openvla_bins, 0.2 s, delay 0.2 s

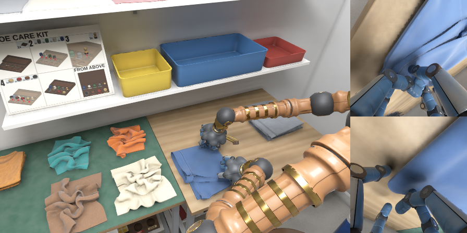R 174 158 1216, -17 56 81, -94 16 -31, 55, tips 0 -62 179, -21 0 142, 0 12 179, -72 0 179. L 240 273 1080, -26 29 92, -93 17 -31, 54, tips 0 12 179, -21 0 142, 0 -62 179, -30 0 179. Base. Camera 920, 1 -77 -64

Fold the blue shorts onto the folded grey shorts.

128 128 129 128 128 128 71 128 128 128 128 128 128 128 128 128 128 128 128 128 128 129 128 128 128 71 128 128 128 128 128 128 128 128 128 128 128 128 128 128 128
